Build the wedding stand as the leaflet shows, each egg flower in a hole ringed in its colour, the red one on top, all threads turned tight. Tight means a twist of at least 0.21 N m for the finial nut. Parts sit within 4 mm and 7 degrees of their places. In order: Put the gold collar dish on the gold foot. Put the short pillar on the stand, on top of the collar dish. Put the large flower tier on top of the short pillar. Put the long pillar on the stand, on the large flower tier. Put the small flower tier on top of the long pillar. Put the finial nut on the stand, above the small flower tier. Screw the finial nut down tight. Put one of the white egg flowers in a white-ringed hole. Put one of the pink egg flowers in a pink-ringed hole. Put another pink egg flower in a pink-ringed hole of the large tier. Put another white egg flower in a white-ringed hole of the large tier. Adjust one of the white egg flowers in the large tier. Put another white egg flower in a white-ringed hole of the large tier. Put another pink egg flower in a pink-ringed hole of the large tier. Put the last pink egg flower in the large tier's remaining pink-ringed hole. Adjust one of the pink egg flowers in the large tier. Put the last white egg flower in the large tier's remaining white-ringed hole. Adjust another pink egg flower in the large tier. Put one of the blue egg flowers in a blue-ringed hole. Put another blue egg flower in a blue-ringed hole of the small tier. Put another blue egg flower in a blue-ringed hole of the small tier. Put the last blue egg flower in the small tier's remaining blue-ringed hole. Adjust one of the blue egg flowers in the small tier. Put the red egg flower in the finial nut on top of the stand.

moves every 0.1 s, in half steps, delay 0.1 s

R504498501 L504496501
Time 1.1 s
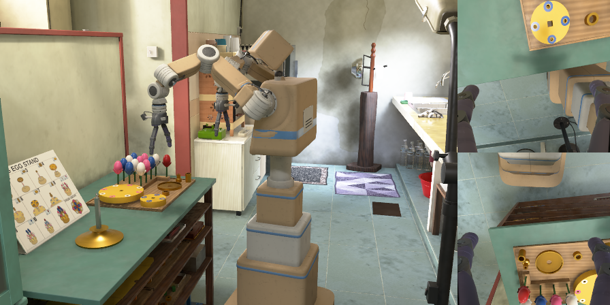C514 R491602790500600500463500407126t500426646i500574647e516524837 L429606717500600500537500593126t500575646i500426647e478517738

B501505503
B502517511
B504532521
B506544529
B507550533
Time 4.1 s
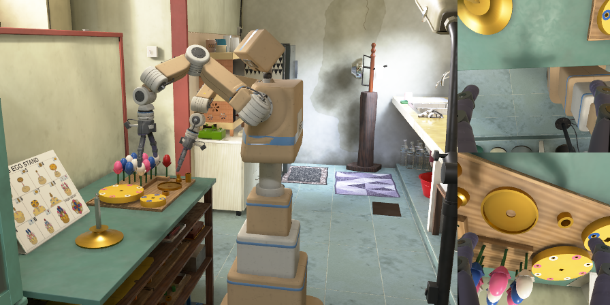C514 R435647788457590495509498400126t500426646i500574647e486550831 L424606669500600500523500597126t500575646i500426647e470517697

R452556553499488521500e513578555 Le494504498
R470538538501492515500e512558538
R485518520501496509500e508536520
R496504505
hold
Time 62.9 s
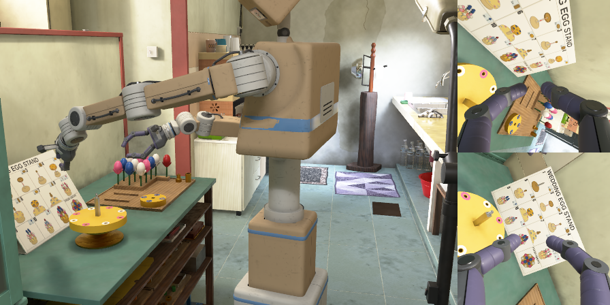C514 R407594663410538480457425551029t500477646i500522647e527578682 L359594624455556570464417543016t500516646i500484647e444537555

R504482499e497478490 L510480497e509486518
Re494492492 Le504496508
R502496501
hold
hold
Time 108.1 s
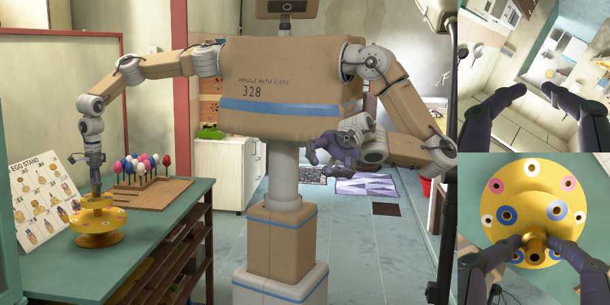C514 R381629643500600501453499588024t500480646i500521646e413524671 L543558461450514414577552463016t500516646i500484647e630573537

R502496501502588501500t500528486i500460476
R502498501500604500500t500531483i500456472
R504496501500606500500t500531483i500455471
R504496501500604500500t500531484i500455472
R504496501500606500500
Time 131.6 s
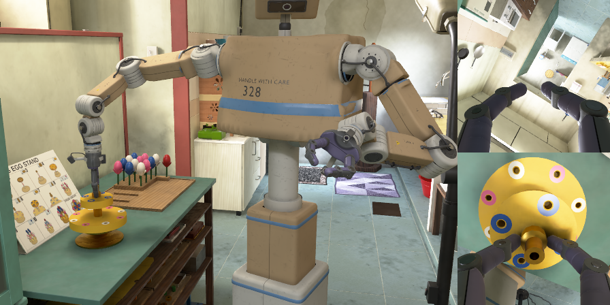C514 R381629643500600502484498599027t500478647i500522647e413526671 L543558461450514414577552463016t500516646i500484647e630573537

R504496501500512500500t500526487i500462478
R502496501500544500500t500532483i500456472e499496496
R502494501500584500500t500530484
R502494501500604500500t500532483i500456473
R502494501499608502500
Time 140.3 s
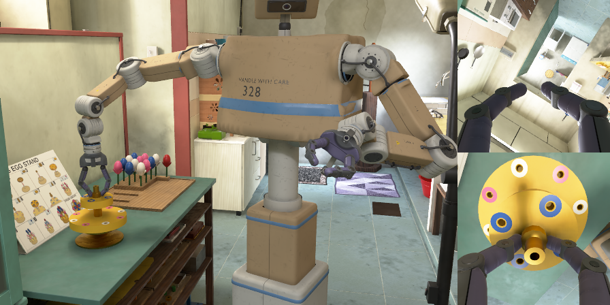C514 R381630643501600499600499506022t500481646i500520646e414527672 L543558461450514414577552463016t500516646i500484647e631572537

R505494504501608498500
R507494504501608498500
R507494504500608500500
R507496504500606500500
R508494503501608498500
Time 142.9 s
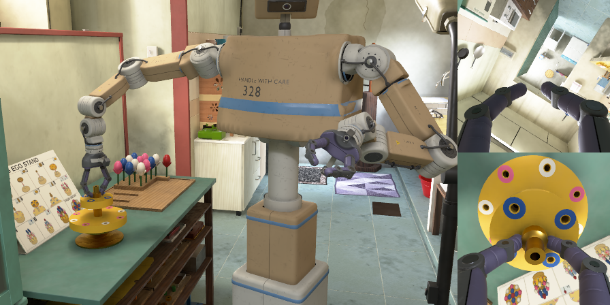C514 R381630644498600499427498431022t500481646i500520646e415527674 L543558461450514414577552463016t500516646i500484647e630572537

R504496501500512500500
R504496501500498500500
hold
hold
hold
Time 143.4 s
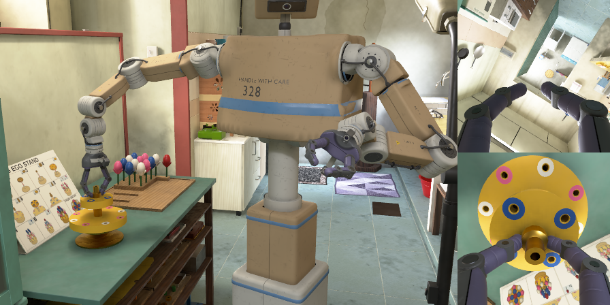C514 R381630644498600499427498432022t500481646i500520646e415527674 L543558461450514414577552463016t500516646i500484647e630572537

hold
Rt500525487i500464481
R504494501t500509497i500486496
Rt500499500i500501500
R502490501t500497500i500502500
R502472501t500495500i500504500
R502450501501498503500t500486500i500511500
R504426499506490508500i500511500
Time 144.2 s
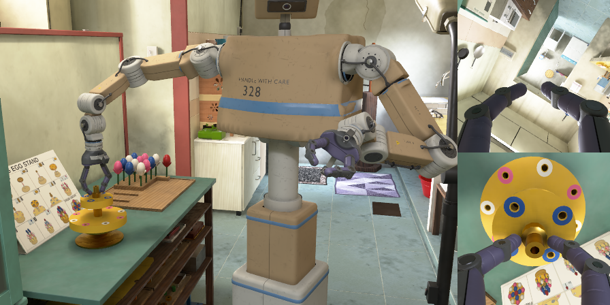C514 R381625644497600500427498432036t500474646i500526647e415524676 L543558461450514414577552463016t500516646i500484647e630572537

R500414500513480513500t500492500i500507500
R477440505517474518500
R452480511518472521500
R438518515517474518500t500501500
R435536516516476516500
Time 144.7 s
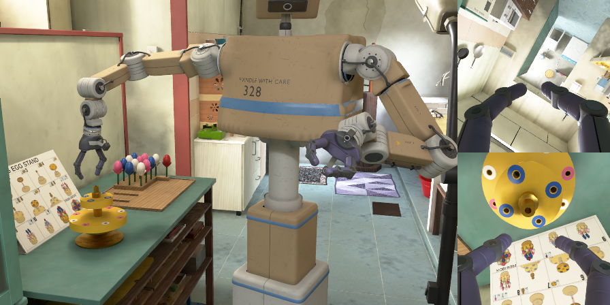C514 R372615646481598510444498417050t500466646i500533647e415523676 L543558461450514414577552463016t500516646i500484647e630572537

R451534515513482513500
R467524510509488511500
R485508506504494508500
hold
hold
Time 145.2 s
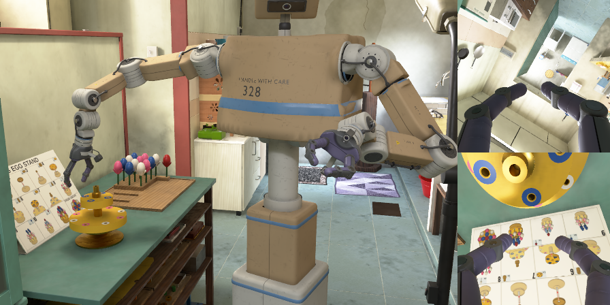C514 R363621648473595515453500412050t500467646i500533647e414526672 L543558461450514414577552463016t500516646i500484647e631572537

R502498501
hold
B500499499
B498496492
B493488480
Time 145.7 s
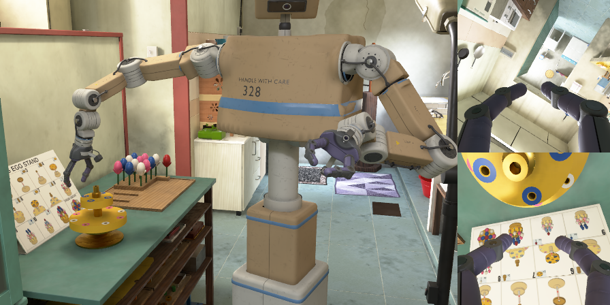C514 R363621650473595515452500412050t500467646i500533647e414527674 L542559461449514415577552463016t500516646i500484647e629572537

B488480466
B484472452
B481467442
B477462434
B475459429
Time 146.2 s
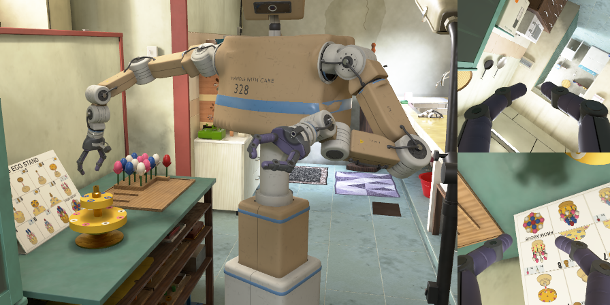C514 R365621700476595520436500423050t500467646i500533647e420526714 L506558481434514426569552449016t500516646i500484647e606572539

B474457426
B475459429
B476461433
B479465440
B483471449
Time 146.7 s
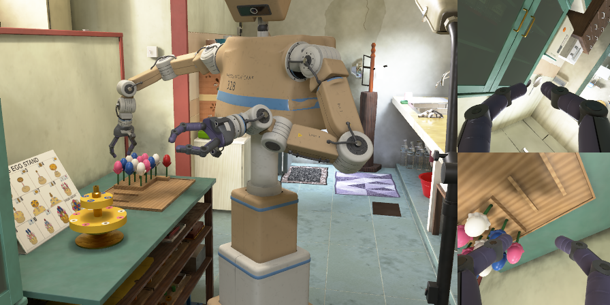C514 R384621766482595525419500442050t500467646i500533647e440526765 L464558519418513445553552433016t500516646i500484647e576572548

B487478461
B492487477
B497494491
hold
hold
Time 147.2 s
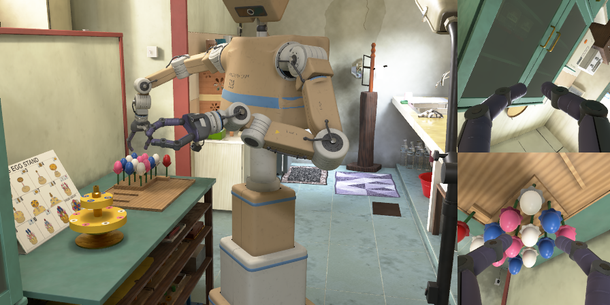C514 R393621784484595526414500448050t500467646i500533647e449527779 L453559531414514451548552429016t500516646i500484647e567572552

hold
hold
hold
hold
hold
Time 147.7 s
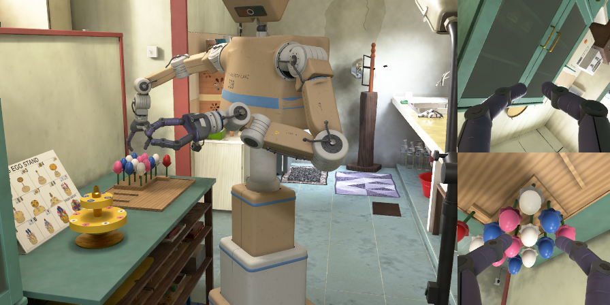C514 R393621784484595526414500448050t500467646i500533647e449527779 L453558532414514452548552429016t500516646i500484647e567572553

R503496497
hold
R504502501
R506520502
R508542501
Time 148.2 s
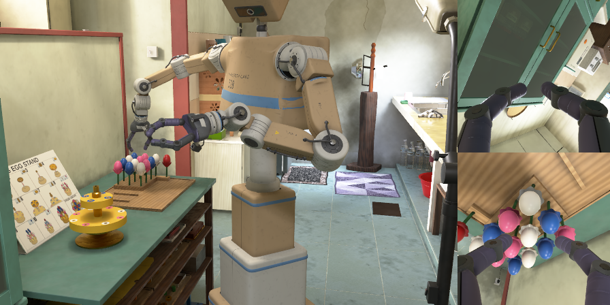C514 R393623784484595526414500448050t500467646i500533647e448528779 L453558531414514451548552429016t500516646i500484647e567572553

R510558501500502500500
R512566502
R510562501
R506550500
R503540499
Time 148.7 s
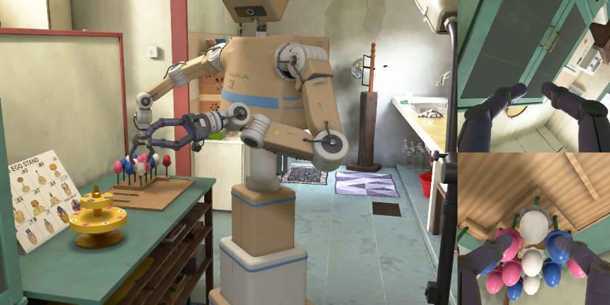C514 R394640785485595527414500449050t500467646i500533647e446537774 L453558531414514451548552429016t500516646i500484647e567572553

R503530499
R503516499
hold
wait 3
Rt500501500i500498500
Rt500512500i500487500
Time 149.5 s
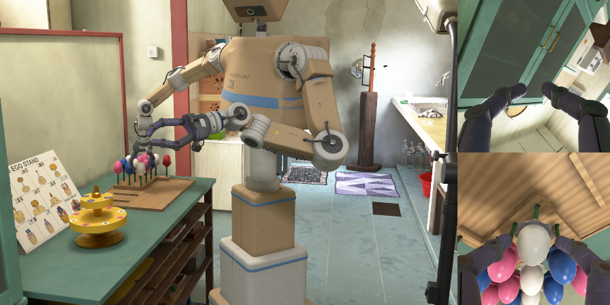C514 R394645785484595527414500449049t500467646i500533647e445540772 L453558531414514451548552429016t500516646i500484647e567572553

hold
Rt500512500i500488500
Rt500502499i500495498
Rt500504498i500490496
hold
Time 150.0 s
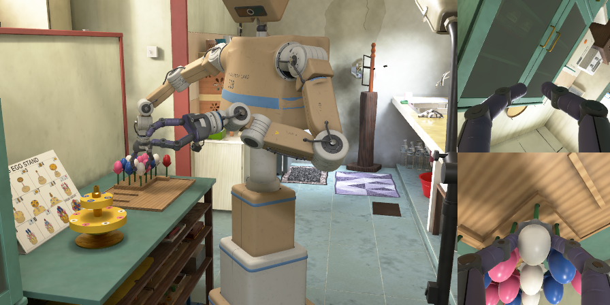C514 R394644785484595527414500449034t500474646i500525647e445540772 L453558531414514451548552429016t500516646i500484647e567572553

R504480501t500508498i500489497
R504456499t500509498i500490498
R503424499500498500500
R501398498500492500500
R484394490500490500500
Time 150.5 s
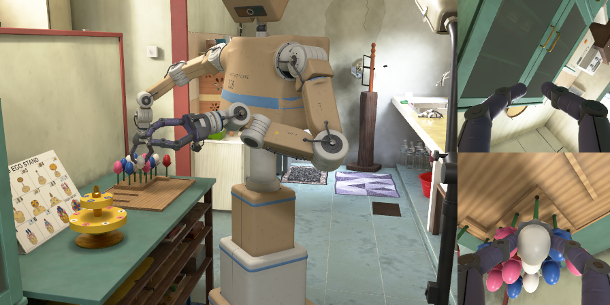C514 R394630785483595526415500447033t500475646i500525647e448530778 L453558531414514451548552429016t500516646i500484647e567572553

R460410476500488500500
R450432468501490498500
R457458473501494498500
R474480483500496500500
R492490493500498500500
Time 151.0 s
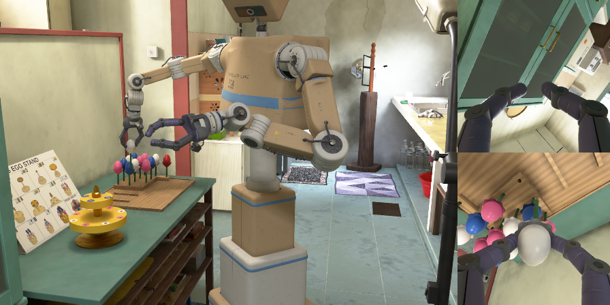C514 R383615779481595525420500440033t500476646i500525647e444528775 L453559531414514452548552429016t500516646i500484647e566572553

hold
hold
hold
B501502504
B504508514
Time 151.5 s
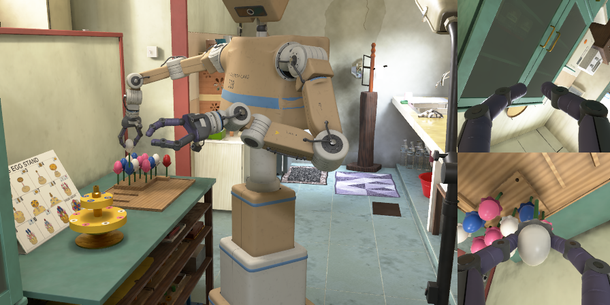C514 R383615778482595525420500440033t500476646i500525647e443528774 L454558531414514451548552429016t500516646i500484647e567572553

B508517528
B512525542
B515532554
B517538563
B519543570
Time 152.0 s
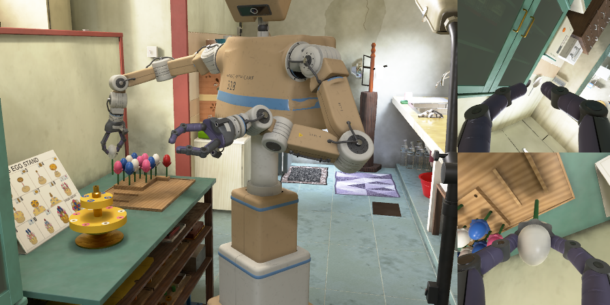C514 R367615735478595521431500427033t500476646i500525647e428528742 L478559504423514437559552439016t500516646i500484647e587572544

B520545574
B520545574
B519543571
B517540565
B515534555
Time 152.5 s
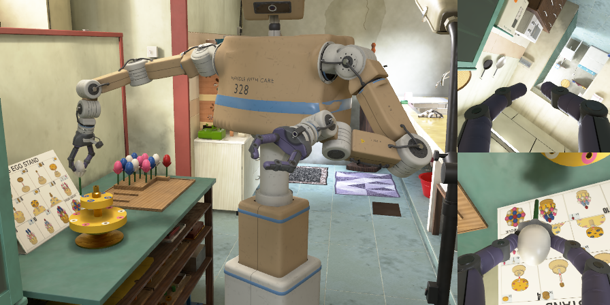C514 R357615665473595515453500412033t500476646i500525647e414528687 L525559470442514420573552456016t500516646i500484647e619572538

B513528546
R501498503 B509520534
B505511520
hold
hold
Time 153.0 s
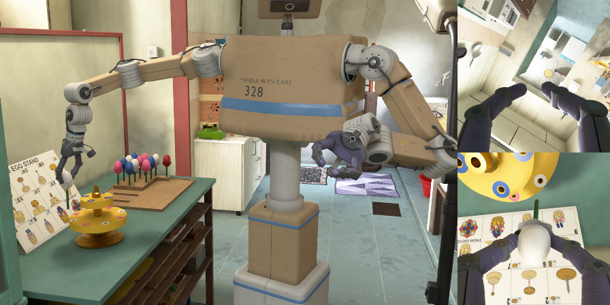C514 R359614636471595512462500407033t500476646i500525647e412528664 L547559461451514414577552464016t500516646i500484647e632572538

hold
hold
hold
hold
hold
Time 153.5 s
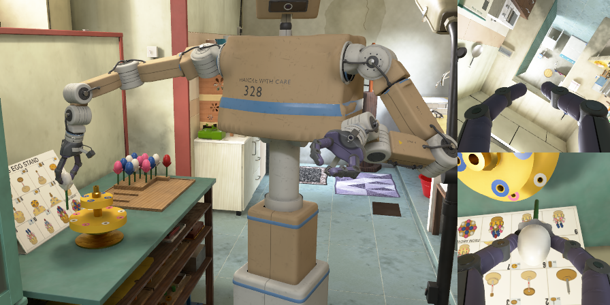C514 R359615636471595512462500407033t500476646i500525647e412528664 L546558461451514414578552464016t500516646i500484647e632572538

hold
R510500497500494500500
R517502489500490500500
R522504486500486500500
R524506485500484500500
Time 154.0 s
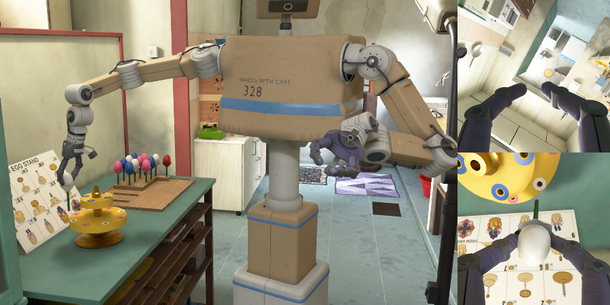C514 R361616634471595510469500405033t500476646i500525647e413528666 L546558461451514414578552464016t500516646i500484647e632572538

R521504488499486502500
R515502493498490499500
hold
R504498499500498500500
R504496499
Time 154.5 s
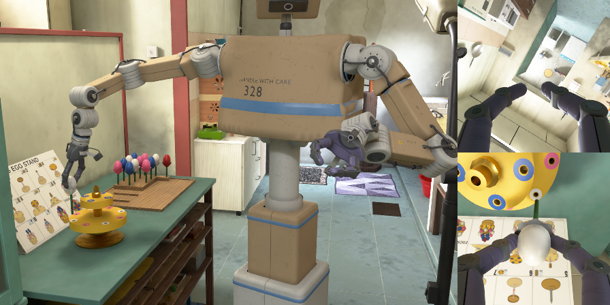C514 R364617632470595507476500403033t500476646i500525647e413528667 L546558461451514414578552464016t500516646i500484647e632572538

hold
R503496499
R505506498504500499500
R506516496507500498500
R505520498506500500500
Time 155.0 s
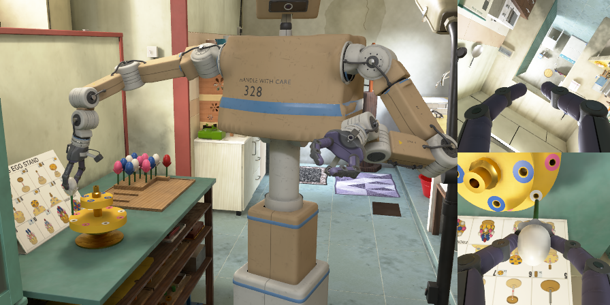C514 R364620632471595510476503403033t500476646i500525647e413530664 L546558461451514414578552464016t500516646i500484647e632572538

R504518499
R504520501
R503522503
R502522501
R503520499
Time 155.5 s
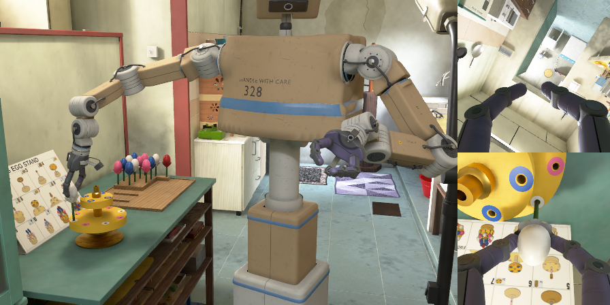C514 R364626632471595511476504403033t500476646i500525647e413533662 L546558461451514414578552464016t500516646i500484647e632572538

R504512501
hold
hold
hold
hold
hold
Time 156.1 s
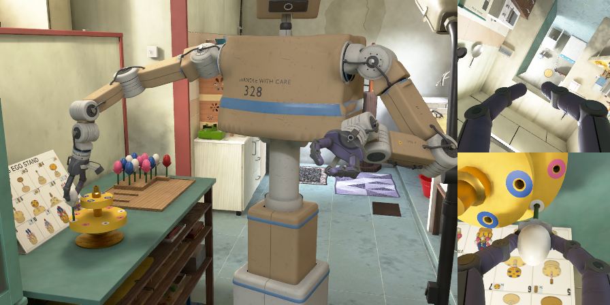C514 R364628632471595511476504403033t500476646i500525647e413534661 L546558461451514414578552464016t500516646i500484647e632572538

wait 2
R503494499t500503499i500494498
Rt500499500i500499500
R504494501t500498500i500502500
R504492501t500496500i500504500
R504476501t500492500i500509500
R502460501i500507500
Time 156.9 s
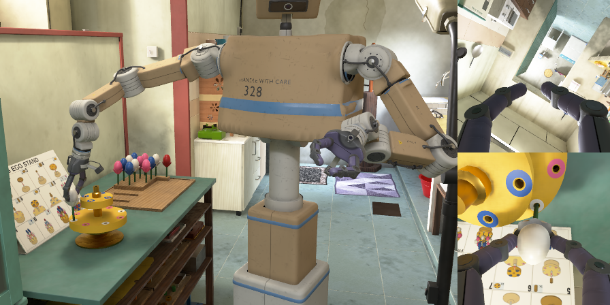C514 R364627632471595511476504403039t500472646i500528647e413533662 L546558461451514414578552464016t500516646i500484647e632572538

R503446499498500499500t500496500
R501440496497500501500i500501500
R499450491
R496466486
R499484489
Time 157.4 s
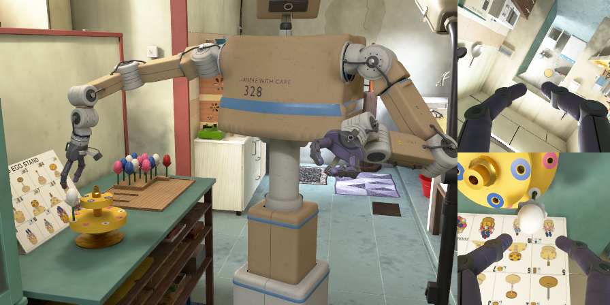C514 R364615630470595510476502403050t500466646i500534647e412529664 L546558461451514414578552464016t500516646i500484647e632572538

R501492496498498499500
hold
R503496503500500500500i500499500
hold
Ri500500499
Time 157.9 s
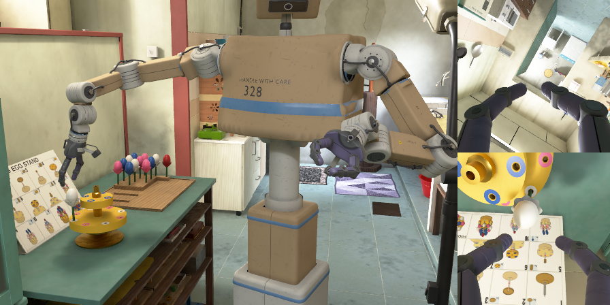C514 R363614629470595509477502403050t500466646i500533647e412528664 L546558461451514414578552464016t500516646i500484647e632572538

Ri500500499
B497497496
B492492489
R502498505 B486486481
B480481473
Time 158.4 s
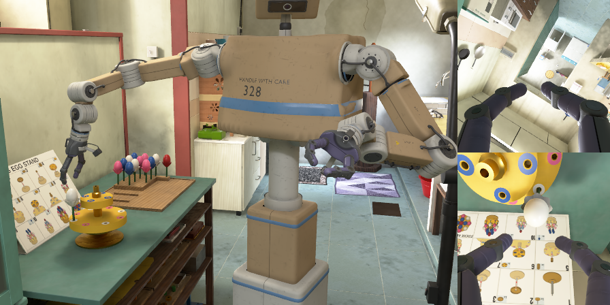C514 R363613639470595511474502404050t500466646i500533646e413528673 L540559465448514415576552462016t500516646i500484647e629572540

L499494508 B475476466
B470472459
B466469454
B463466451
B461463448
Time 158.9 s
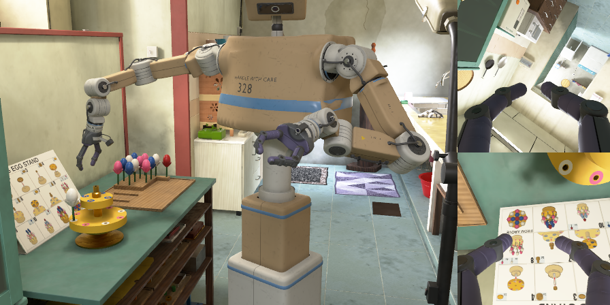C514 R365614691472595515459502409050t500466646i500533646e420528716 L513558491436514425569552450016t500516646i500484647e612572551

B459462445
B459462445
B459462445
B459463446
B462465449
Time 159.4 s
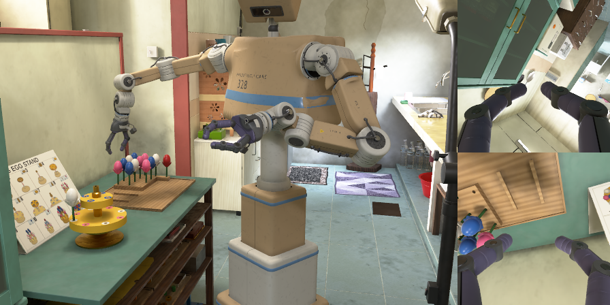C514 R380614755476595520441502419050t500466646i500533646e439528768 L484558530422514439558552437016t500516646i500484647e594572568

B466468453
B470472459
B475476466
B479480473
B486486482
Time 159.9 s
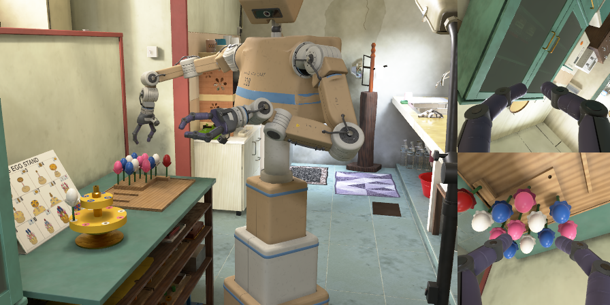C514 R399614798479595523430502428050t500466646i500533646e459528802 L469558560414513451548552429016t500516646i500484647e583572581

B492492489
hold
hold
hold
hold
